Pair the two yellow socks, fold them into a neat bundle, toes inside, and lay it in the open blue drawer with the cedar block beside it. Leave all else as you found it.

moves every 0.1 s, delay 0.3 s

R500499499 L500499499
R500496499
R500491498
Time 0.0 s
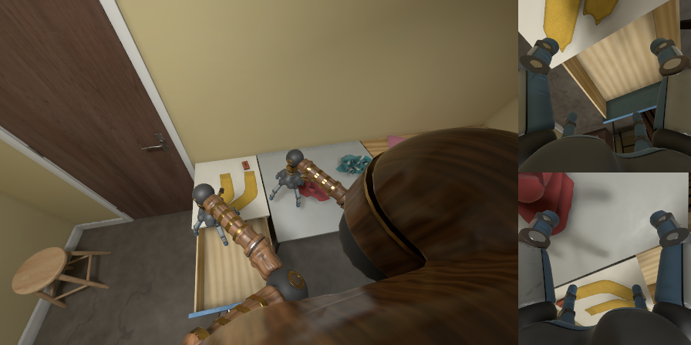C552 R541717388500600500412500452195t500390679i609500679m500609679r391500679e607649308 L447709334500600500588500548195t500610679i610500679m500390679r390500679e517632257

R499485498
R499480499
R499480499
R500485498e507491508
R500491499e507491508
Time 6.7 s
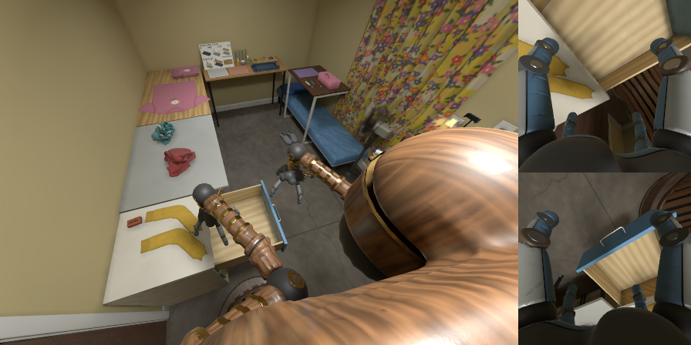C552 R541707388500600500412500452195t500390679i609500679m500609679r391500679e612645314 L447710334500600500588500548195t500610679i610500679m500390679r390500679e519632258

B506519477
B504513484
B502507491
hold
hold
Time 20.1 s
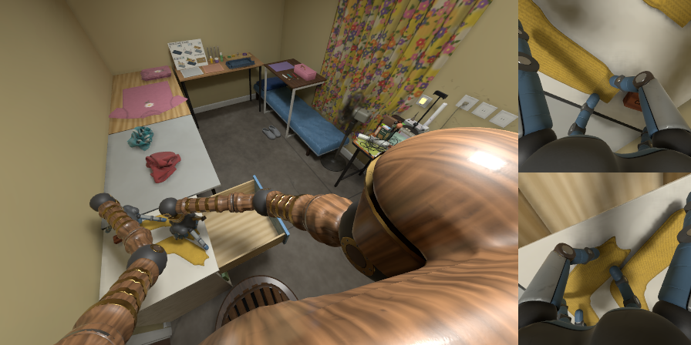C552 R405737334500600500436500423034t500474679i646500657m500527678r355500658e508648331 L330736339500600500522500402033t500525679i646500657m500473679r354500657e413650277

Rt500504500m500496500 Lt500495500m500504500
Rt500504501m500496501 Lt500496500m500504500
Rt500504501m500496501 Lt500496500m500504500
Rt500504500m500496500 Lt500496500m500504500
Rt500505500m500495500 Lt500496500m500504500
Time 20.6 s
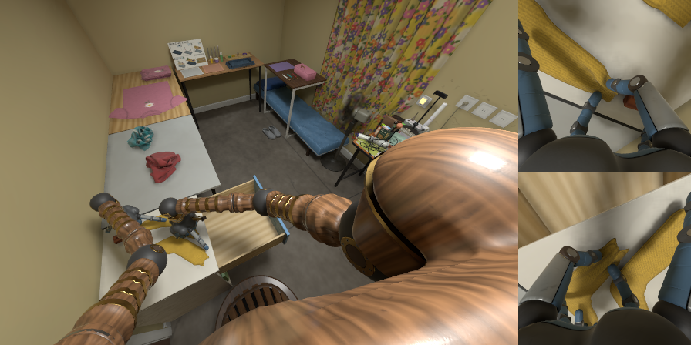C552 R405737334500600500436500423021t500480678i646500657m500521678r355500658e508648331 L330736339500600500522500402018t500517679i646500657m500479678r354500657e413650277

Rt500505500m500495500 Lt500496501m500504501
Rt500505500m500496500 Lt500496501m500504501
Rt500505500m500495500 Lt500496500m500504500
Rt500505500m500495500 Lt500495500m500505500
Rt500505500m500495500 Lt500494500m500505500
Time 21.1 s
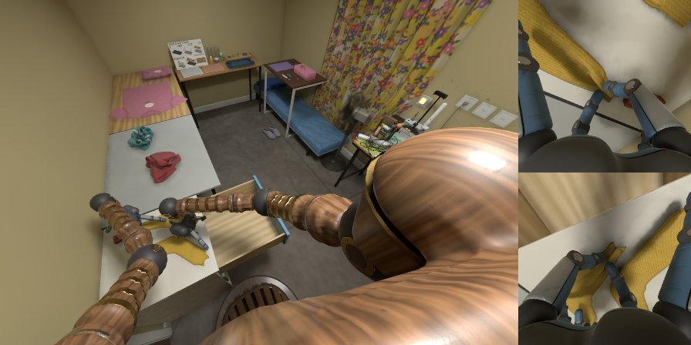C552 R405737334500600500436500423009t500487679i646500657m500515679r355500658e508648331 L330736339500600500522500402007t500511679i646500657m500485678r354500657e413650277

Rt500506500m500495500 Lt500496500m500502499
Rt500507496i500500501m500491495 Lt500486492i498500502m500519489r504500503
Rt500519488i497500503m500474483r505500505 Lt500475482i494500505m500535475r507500506
Rt500530478i493500506m500459468r508500506 Lt500468475i491500508m500545463r508500506
Rt500533476i492500506m500455464r508500506 Lt500468476i491500507m500545464r508500506
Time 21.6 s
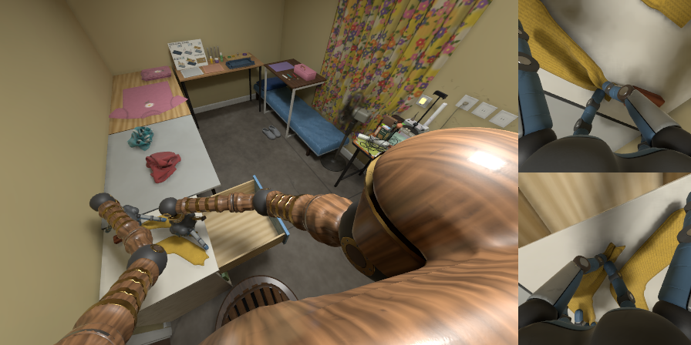C552 R405736334500600500436500423000t500492681i646500657m500512680r355500658e507648331 L330736339500600500522500402000t500507681i646500657m500487680r354500657e413650277

Ri492500506r508500506 Li492500506r508500506
Ri492500506r508500506 Li492500506r508500505
Ri492500505r508500505 Li492500505r508500505
R502501499i492500505r508500505 L501501499i492500505r508500505
R502498499i492500505r508500505 L501497499r508500505
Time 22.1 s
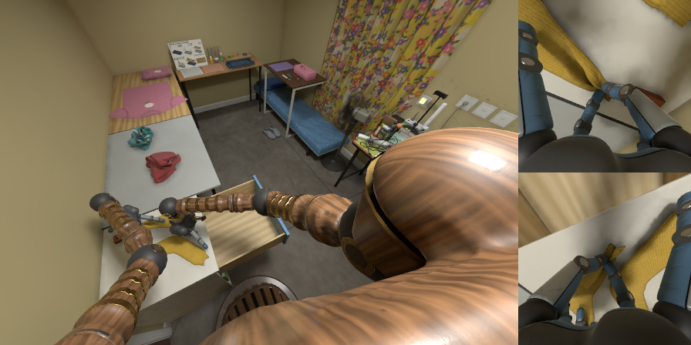C552 R405736334500600499436499423000t500493680i637500664m500510680r364500665e508648331 L330736340500600500522500402000t500507680i635500667m500488680r365500666e413650277

R502493500i492500505r508500505 L501493499i493500504r508500505
R501489500i492500505r509500505 L502489499i494500503r509500504
R501487499i491500504r507500504 L502487499i494500503r508500504
R502485499i491500504r506500503e498494506 L502485499i496500502
R501482499i494500503 L501481499i496500502
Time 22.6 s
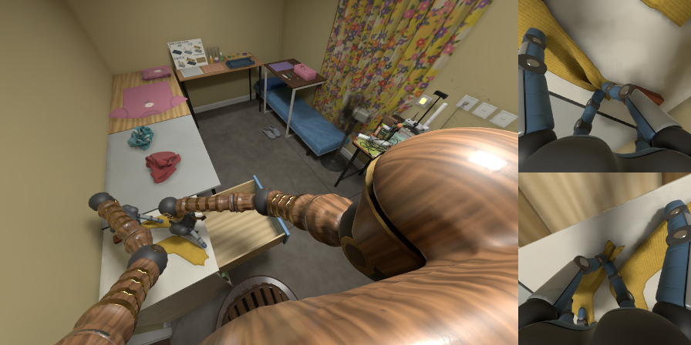C552 R405734333500600499436500423000t500493680i625500672m500510680r376500673e509648331 L330734339500600500522500402000t500507680i624500673m500488680r377500674e413650276

R501477500 L501476500
R501473500r502500500 L501473500i497500501
R502477500 L501477499
R502484500 L501484499i498500501
R501492499 L502491500
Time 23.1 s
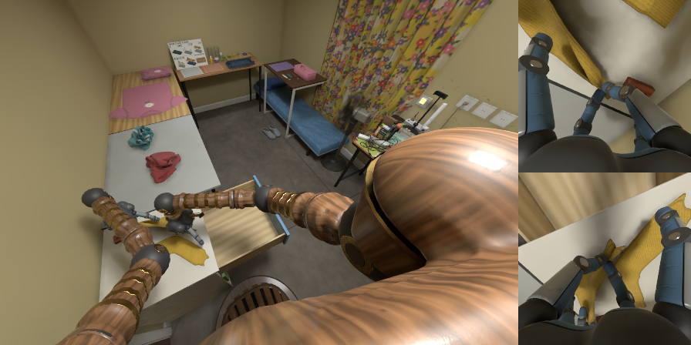C552 R405724333500600500436500423000t500493680i616500677m500510680r383500677e509647333 L330724339500600500522500402000t500507680i618500676m500488680r384500677e415650277

hold
hold
R501499500
hold
hold
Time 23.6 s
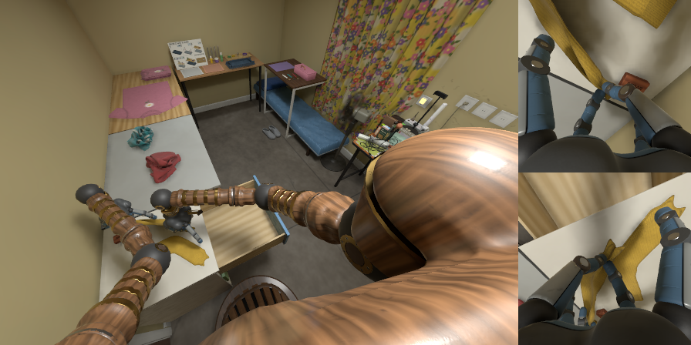C552 R405719333500600500436500423000t500493680i616500677m500510680r385500677e509646335 L330719339500600500522500402000t500507680i616500677m500488680r384500677e416650278

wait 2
R508501497500499500500 L507500493500499500500
R515502493500497500500 L514501486500497500500e513509493
R522502490501496500500 L522502478500495500500e520516485
R527503488501494500500 L527503471500494500500e523520477
R528505483500493500500 L527505467500494500500
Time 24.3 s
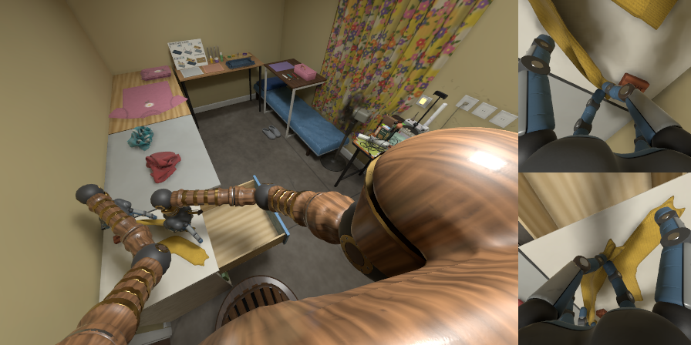C552 R406719333500600499437500423000t500493680i616500677m500510680r385500677e511646335 L331719338500600500522500403000t500507680i616500677m500488680r384500677e417651277

R524506480500495500500 L524505466500495500500
R517507473499497499500e512509492 L516507464
R509508468e504507491 L508509464499499499500
R504511468 L503511466499499499500
R502513470 L503513470
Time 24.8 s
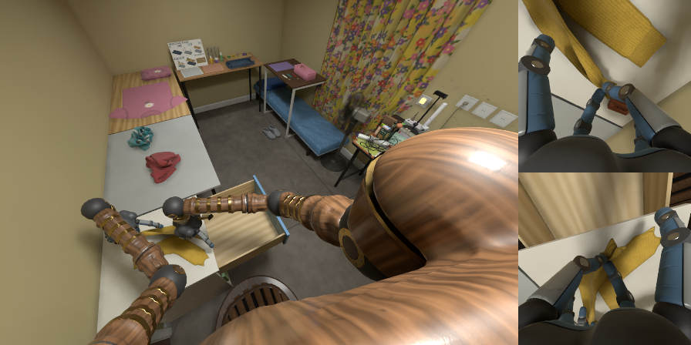C552 R418721325499600500445500417000t500493680i616500677m499510680r385500677e523653331 L344721323499600501532501405000t500507680i616500677m500488680r384500677e429663262

R502515475 L503515474
R503517479 L502517479
R503515484 L502515484
R502512488 L502512487
R502510489 L502509489
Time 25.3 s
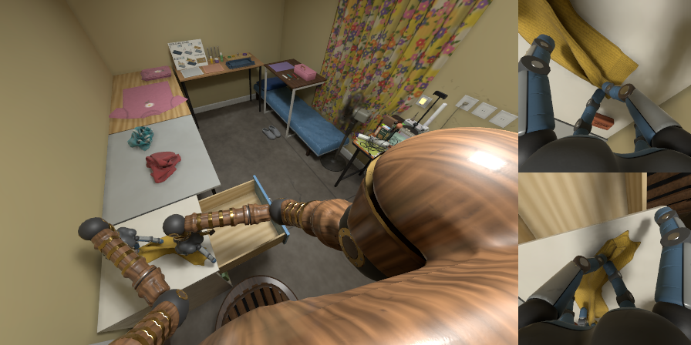C552 R421728309501600500446500416000t500493680i616500677m499510680r385500677e524658325 L347728306500600500533500406000t500507680i616500677m500488680r384500677e432670246

R502508491t500532476m501457464r499500500 L501508491t500469477i500500499m500543465
R501504495t500519485i508500496m501471476r492500497 L501504495t500482485i508500496m500529477r492500496
Rt500493496i517500491m501502493r483500491 Lt500508496i520500488m500500493r481500489
Rt500473499i523500487m501524499r478500487 Lt500527499i528500482m500478499r477500486
Rt500472501i520500487m500529501r480500486 Lt500528501i523500484m500472501r481500487
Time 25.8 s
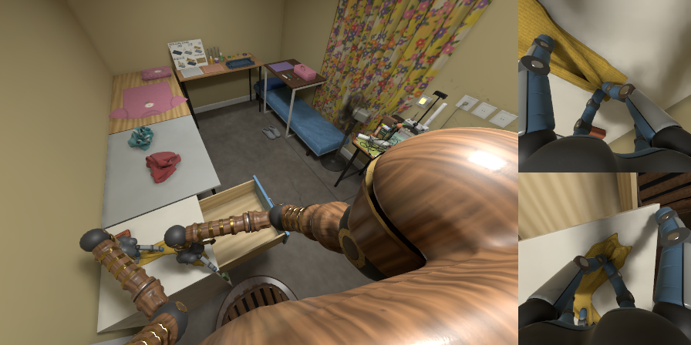C552 R422735302501600499446500416000t500493680i616500677m499510680r385500677e524660321 L347735299500600500533500406000t500507680i615500677m500488680r384500677e433672239

Rt500475502i515500489m500527504r485500489 Lt500525502m500473504r486500490
Rt500491500i509500492m500512501r491500492 L501499499t500509501m500488502r491500493
Rt500498500m500503501 Lt500502500m500497501
Ri503500497
Ri503500497 Lm500501500
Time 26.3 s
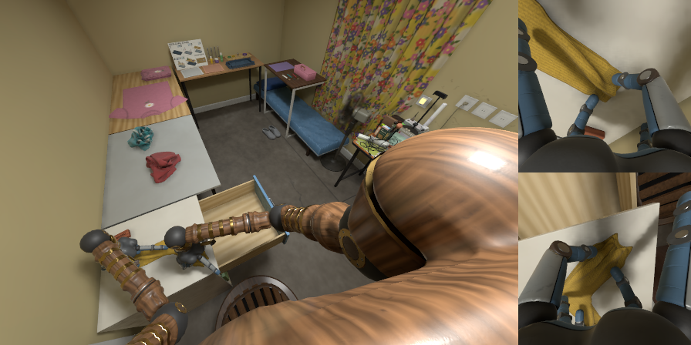C552 R422736302501600499446500416050t500465679i641500662m500534678r359500662e524661320 L347735298500600500533500406049t500535679i644500659m500466678r359500662e433672239

Rm500499500
hold
Ri503500497
R501498499 L502498500
R501491499 L502492500
R502481500i503500497 L502485500
R506470503 L503479501500503500500
R512463507i503500497 L505478502500508500500
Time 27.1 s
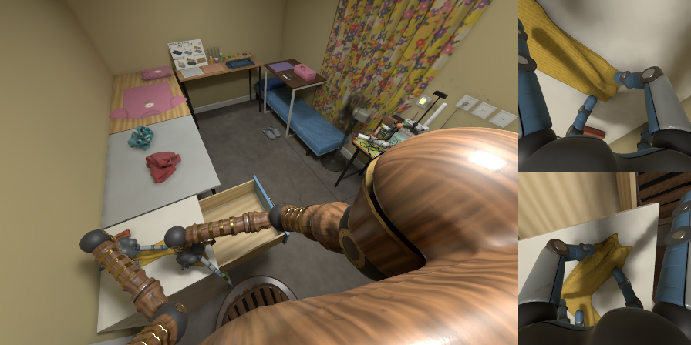C552 R422735302501600499446500416054t500463679i641500662m500537679r354500657e524661320 L347735298500600500533500406054t500537679i646500658m500463679r354500657e433672239

R525471515i503500497e521498512 L507485503500515500500
R536483522500500500500i503500497e533492524 L509493503500521500500
R543491526i503500497e538481538 L510497504500524500500
R547494528i504500497e542480535 L510498505500525500500
R549495528e546486521 L511498506500526500500
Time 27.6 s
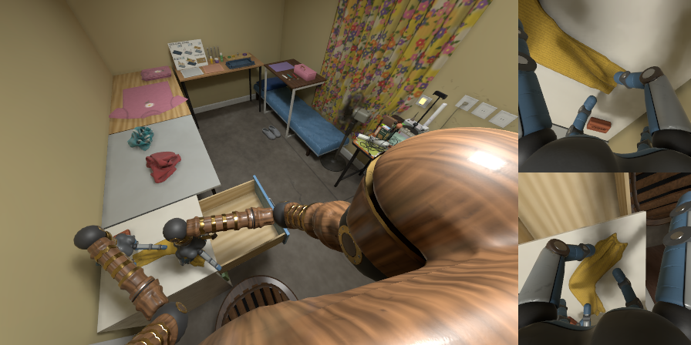C552 R428721306500600500446500416054t500463679i639500664m500537679r354500657e530660324 L349726299500600500521500402054t500537679i646500658m500463679r354500657e433672239

R548495528 L511498505500526500500
R547495528i505500496 L511498505501526500500
R547495528i505500496 L511499505501526500500
R545496527i504500496 L511499505500526500500
R542496525 L510498505500526500500
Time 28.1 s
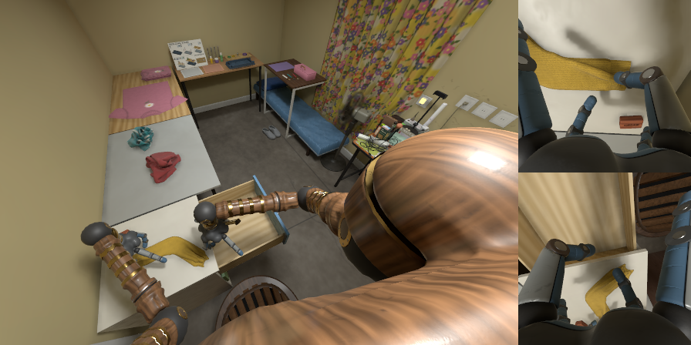C552 R452717321499600500446499416054t500463679i641500662m500537679r354500657e555652338 L354726302500600500471500404054t500537679i646500658m500463679r354500657e433672236

R532497519i503500497 L510498505500525500500
R522497512i503500497 L510499505500525500500
R511498506 L510499505500525500500
L509499504500524499500
R500500499 L507499503500519499500
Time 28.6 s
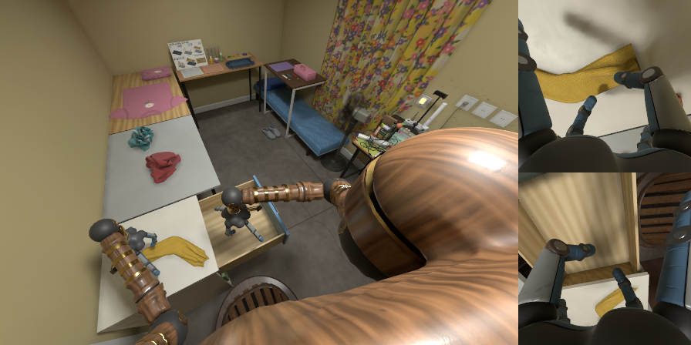C552 R473715334499600500446499416054t500463679i642500661m500537679r354500657e578644341 L358725305500600500431500427054t500537679i646500658m500463679r354500657e433673234

Ri503500497 L505499502501513500500
L503499500501507500500
L501499500500502500500
Ri503500497
Ri503500497
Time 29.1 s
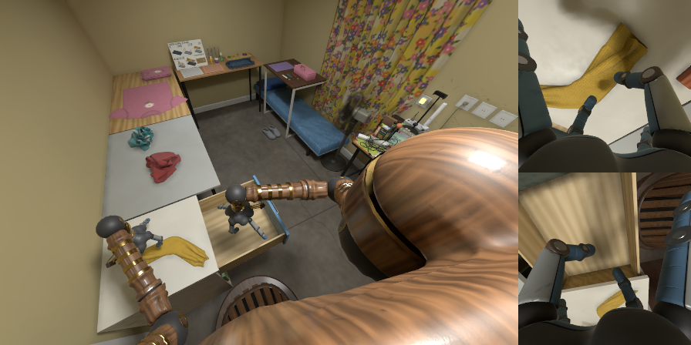C552 R477714337500600499446500416054t500463679i642500661m500537679r354500657e581643342 L363725308500600500407500463054t500537679i646500658m500463679r354500657e433673233

Ri503500497
Ri506500494
L500500498
R499500498
hold
hold
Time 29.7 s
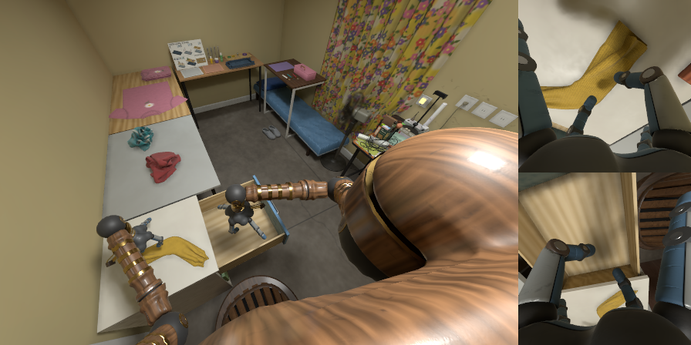C552 R477714336500600499446500416054t500463679i639500664m500537679r354500657e581643342 L364725309500600500406500466054t500537679i646500658m500463679r354500657e433673233

hold
L500506498
L501513496
L501516495
L501516496
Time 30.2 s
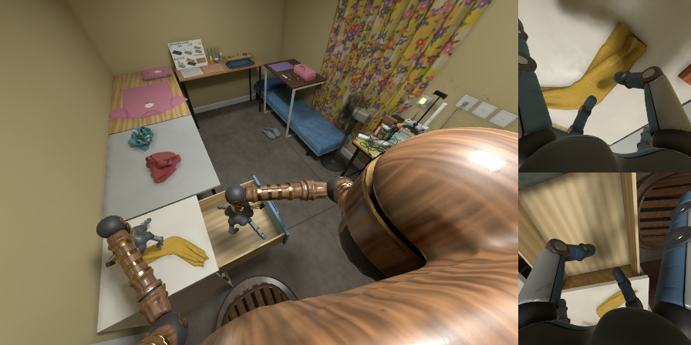C552 R477714336500600499446500416054t500463679i640500663m500537679r354500657e580643342 L364725308500600500406500466054t500537679i646500658m500463679r354500657e433673233

L501513498
L501511498
L501509499
L500508499
L500505499
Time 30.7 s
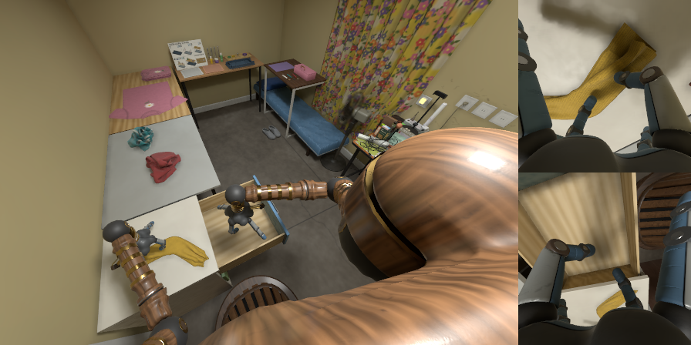C552 R477714336500600500446500416054t500463679i640500663m500537679r354500657e580643342 L364734307500600500406500466054t500537679i646500658m500463679r354500657e434674230

Lt500497500m500503500
L501501499t500496500m500505500
L502501500t500496500
L503501500t500496500m500505500
L503501500t500496500m500504500
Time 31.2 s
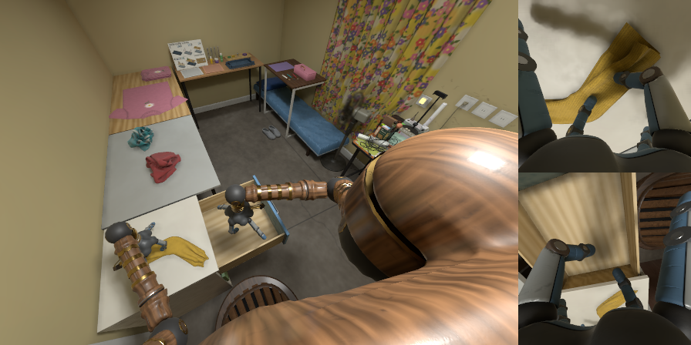C552 R476714336500600500446500416054t500463679i640500663m500537679r354500657e580643342 L364736307500600500406500466052t500535679i646500658m500464679r354500657e433674229

L503501500t500496500m500504500
L503501500t500496500m500504500
L503501500t500496500m500504500
L503501500t500496501m500504501
L503501499t500496501m500504501
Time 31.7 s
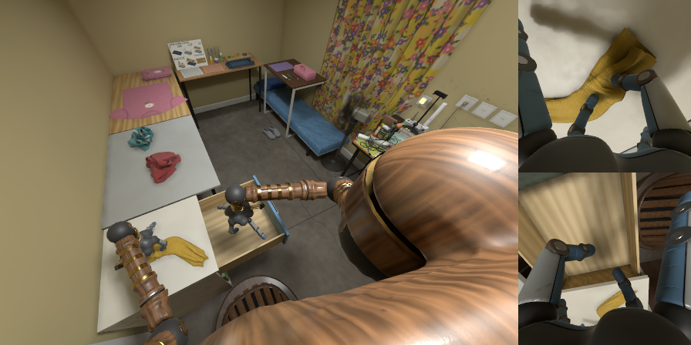C552 R476714336500600499446500416054t500463679i640500663m500537679r354500657e580643342 L365736308500600500406500466038t500529678i646500658m500471678r354500657e434674229

L503501499t500496500m499504500
L503501500t500495500m499505500
L503501500t500495500m500505500
L503501499t500496500m500504500
L503501499t500495500m500505500
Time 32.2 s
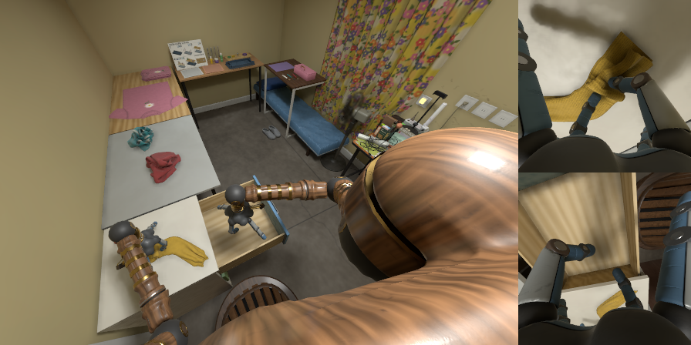C552 R476714336500600500446500416054t500463679i640500663m500537679r354500657e580643342 L367736308500600500406500466026t500522679i646500658m500477679r354500657e434674228

L503501500t500496500m500505500
L503501500t500496500
L503501499t500496500m500505500
L502501499t500496500m499505500
L503501499t500495500m500505500
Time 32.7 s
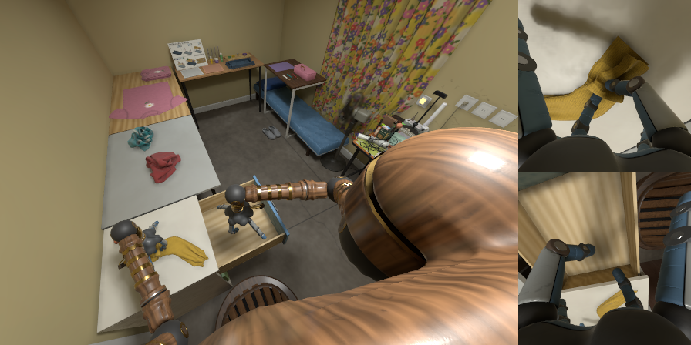C552 R476714336500600499446500416054t500463679i640500663m500537679r354500657e580643342 L368736309500600500406500466011t500515679i646500658m501484679r354500657e434674228

L503501500t500500499m500506500
L503502500t500500499m500506499
L503502500t500492496i499500501m500510495r501500501
L502502499t500479489i495500504m500524483r504500504
Lt500469480i493500506m500536470r508500507
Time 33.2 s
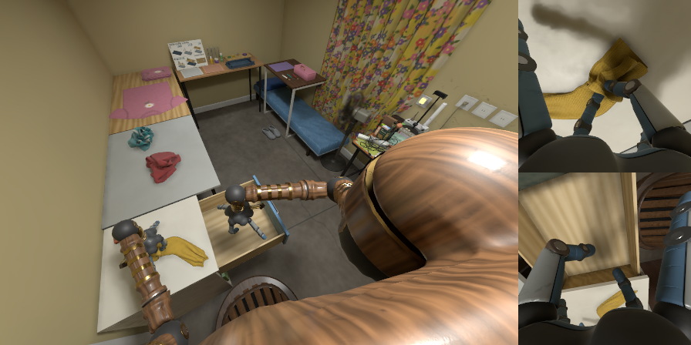C552 R476714336500600500446500416054t500463679i640500663m500537679r354500657e580643342 L369736309500600500406500466005t500514680i646500658m500489680r354500657e434674228

Lt500467477i492500506m500540465r509500508
L501501499i492500506r508500507
L503494498i492500506r509500507
L506485498t500469478i492500505r507500505
L510476498i492500505r505500504
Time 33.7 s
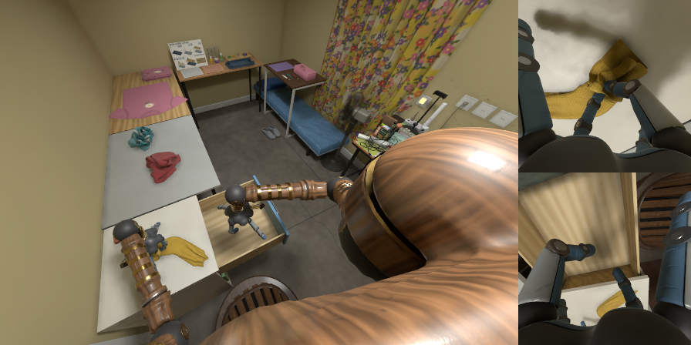C552 R476714336500600499446500416054t500463679i640500663m500537679r354500657e580643342 L370736309500600500406500466002t500512679i638500664m500490679r361500664e435674227

L513469498i492500505
L518467499i492500505
L523469501i491500505
L529473503r501500501
L534477504i495500502
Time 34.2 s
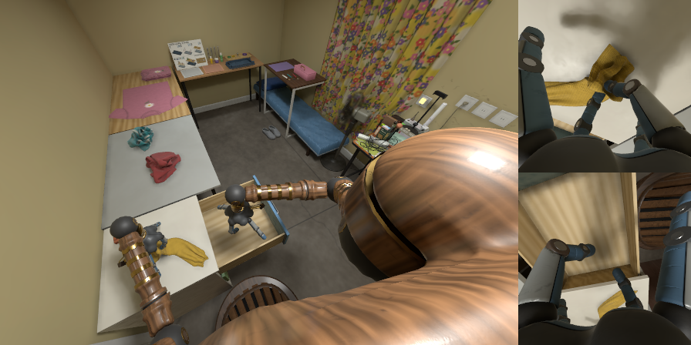C552 R477714336500600499446500416054t500463679i640500663m500537679r354500657e580643342 L375724309500600500406500466002t500512679i627500672m500490679r371500671e435675225

L537485504i496500502r501500500
L537492504i496500501
L529496503
L520499501
L510500500
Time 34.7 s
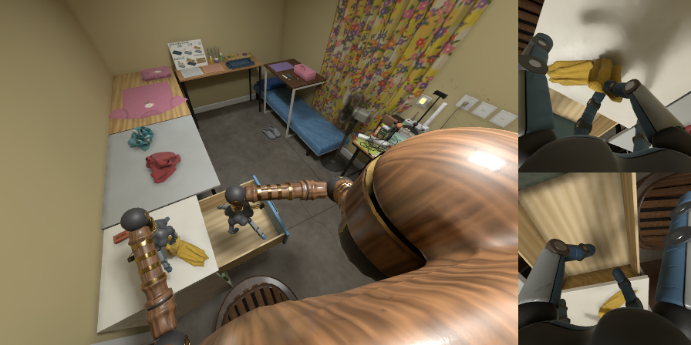C552 R476714336500600499446500416054t500463679i640500663m500537679r354500657e580643342 L393713311499600500406499466002t500512679i617500676m500490679r374500673e437675222

hold
hold
hold
hold
hold
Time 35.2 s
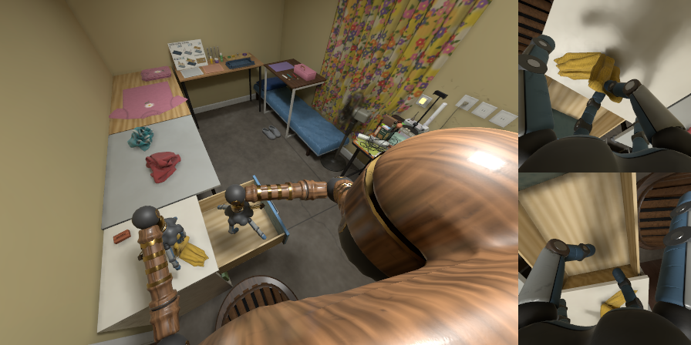C552 R476714336500600499446500416054t500463679i640500663m500537679r354500657e580643342 L400712312500600500406500466002t500512679i615500677m500490679r377500675e437675220

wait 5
L498506499
L496512498
L490515497
L483515497
L476511495
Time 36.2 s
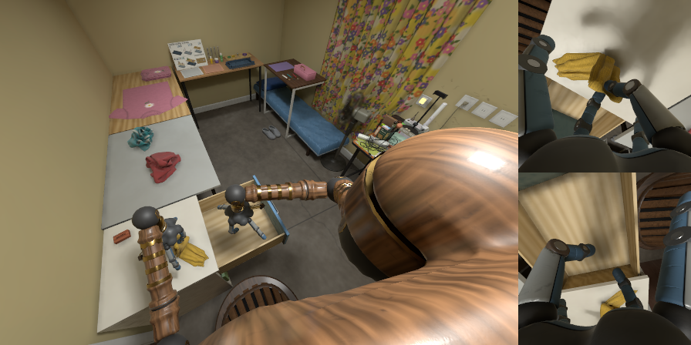C552 R476714336500600499446500416054t500463679i640500663m500537679r354500657e580643342 L400714312500600500406500466002t500512679i615500677m500490679r377500675e437675220

L470506495
L469506495
L470508495
L472513495
L474516495
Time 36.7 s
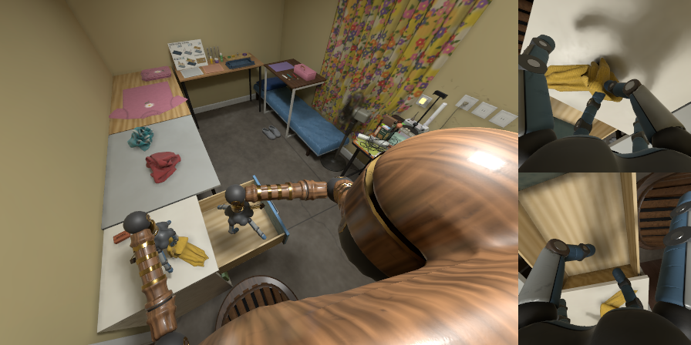C552 R476714336500600500446500416054t500463679i640500663m500537679r354500657e580643342 L389720311500600500406500466002t500512679i615500677m500490679r377500675e437675221

L478519495
L484519496
L488516497
L492512498i501500500m500540466r494500497
L493505498t500476484i508500496m500531476
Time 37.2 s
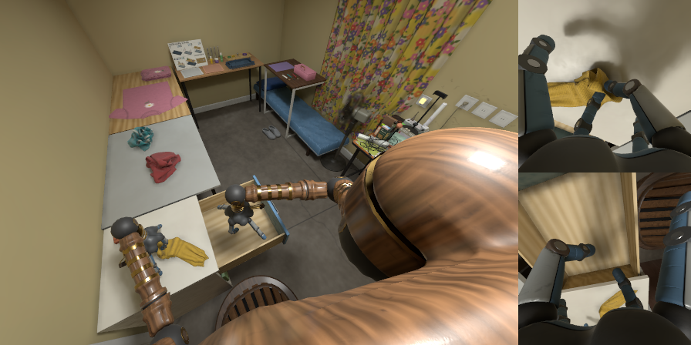C552 R477714336500600500446500416054t500463679i640500663m500537679r354500657e580643342 L374729308501600500406501466002t500512679i615500677m500490679r377500675e435674225

L492499498t500490493i520500489m500513491r488500492
L492496498t500505499i524500486m500493499r485500489e501500509
L492496498t500501499i521500486m500497500
L493496499t500507500i514500489m500491501
L491496498r495500496
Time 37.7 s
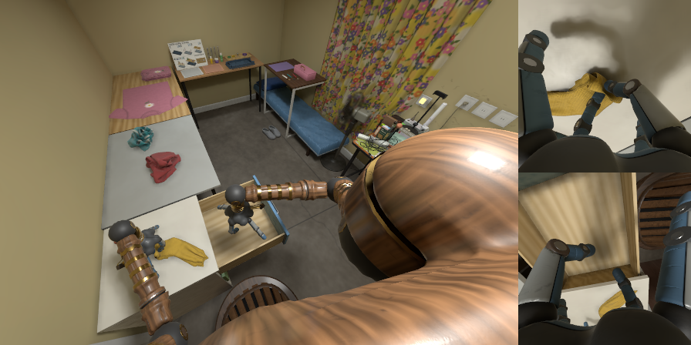C552 R477714336500600500446500416054t500463679i640500663m500537679r354500657e580643342 L368733307500600500406500466003t500512679i627500671m500489679r369500670e434674227

L492496498t500509500m500490500r495500496
L493496498t500511500m500488500r495500496
Lm500491500r495500495
L499499498r496500496
Lr496500496
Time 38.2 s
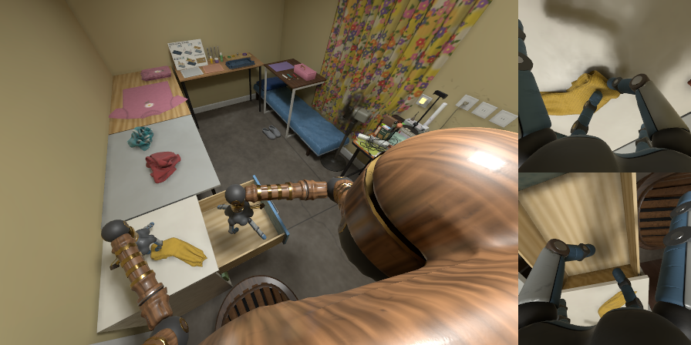C552 R477714336500600500446500416054t500463679i640500663m500537679r354500657e580643342 L364731307500600500406500466020t500520679i645500658m500480679r360500663e434674230

hold
hold
L502491500
L506484500500501500500t500503500m500497500
L521486500500509500500t500508500m500492500
L539493501500518500500m500492500
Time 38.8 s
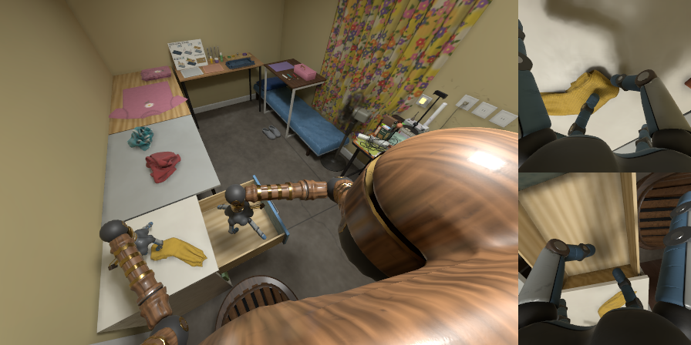C552 R477714336500600500446500416054t500463679i640500663m500537679r354500657e580643342 L363731307500600500406500466038t500529679i646500657m500472679r358500661e434674231

L549496502500522500500
L552497502500523499500
L550498502500522499500
L545499502500520499500
L534500501500515499500
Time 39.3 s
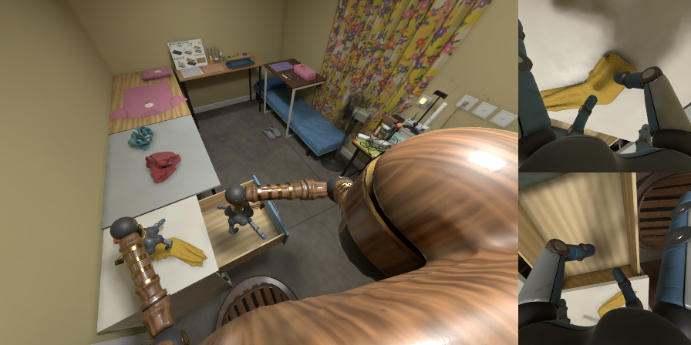C552 R477714336500600499446500416054t500463679i640500663m500537679r354500657e580643342 L378725308499600500401499489053t500537679i646500657m500464679r358500661e436675222

L522499500500510499500
L510499499
hold
L500500500
hold
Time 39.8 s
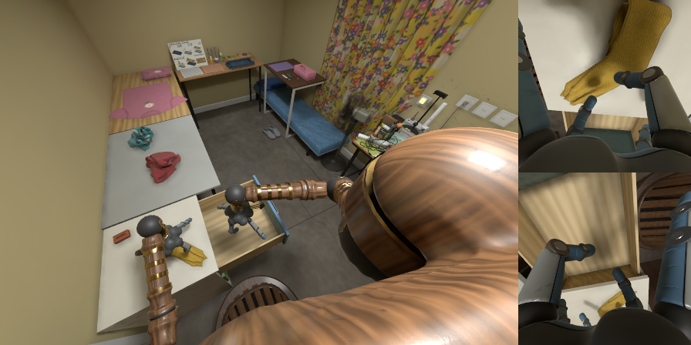C552 R476714336500600499446500416054t500463679i640500663m500537679r354500657e580643342 L399725309499600500402499520054t500537679i646500657m500463679r358500661e437675213

hold
hold
L498506497
L497512495
L496515494r495500496
